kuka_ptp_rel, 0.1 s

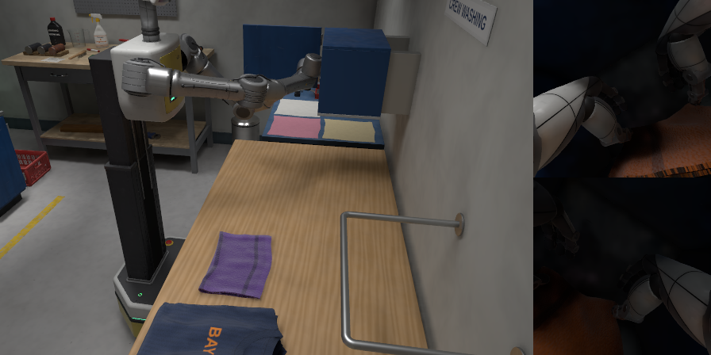R joints 84 0 -71 46 4 -58 92, 863 206 1207, 62 11 -78, 78 -3 62, 36, tips 14 24 134, 25 77 135, 6 77 135, -11 77 131. L joints 35 19 2 93 3 -33 21, 844 333 1211, 84 -8 -53, -54 -7 -84, 36, tips 14 -24 134, 25 -77 135, 7 -77 135, -11 -77 131. Torso joints 825. Base. Camera 720 -1502 1749, -13 85 -51, 99 15 1

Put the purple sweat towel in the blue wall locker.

R: PTP_REL {A1 -0.05, A2 0.53, A3 0.40, A4 1.52, A5 0.02, A6 -1.03, A7 -0.38}
R: GRIP(36.2)
L: PTP_REL {A1 0.09, A2 0.12, A3 -0.03, A4 0.60, A5 0.00, A6 -0.69, A7 0.12}
L: GRIP(36.2)
